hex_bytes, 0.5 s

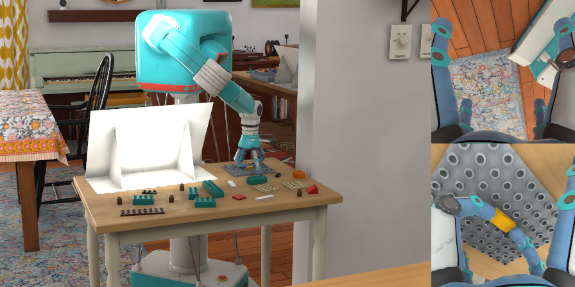R 122 584 2090, 0 100 1, -95 0 -32, 26, tips 0 -20 112, 87 0 116, 0 19 111, -86 0 117. L -97 862 2735, 5 100 -6, 80 -8 -59, 126, tips 0 73 123, 73 0 123, 0 -73 123, -73 0 123. Base. Camera 1339, 0 23 97, 100 0 0

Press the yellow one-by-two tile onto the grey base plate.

7F87FD81D800800800E90800800800800800800800800800800800800800800800800800800000800800800800800800800800800800800800800800800
